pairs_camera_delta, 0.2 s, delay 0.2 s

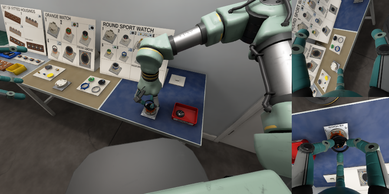R 14 23 542, -1 65 76, -52 -66 55, 33, tips 0 -24 145, 21 12 145, -22 12 145. L -400 -68 377, 66 3 75, 43 81 -41, 142, tips 0 82 147, 71 -41 147, -71 -41 147. Base. Camera 498, 0 -65 -76

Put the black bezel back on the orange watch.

R: position x=+7 y=+7 z=+5 rotation rx=-0.1 ry=+0.0 rz=-0.3 grip=-15 thumb thumb_x=+0 thumb_y=+10 thumb_z=-4 index index_x=-16 index_y=-9 index_z=-8 middle middle_x=+16 middle_y=-8 middle_z=-8 | L: position x=+0 y=+0 z=+0 rotation rx=+0.0 ry=-0.1 rz=+0.0 | base forward=+0 left=+0 turn_left=+0.0
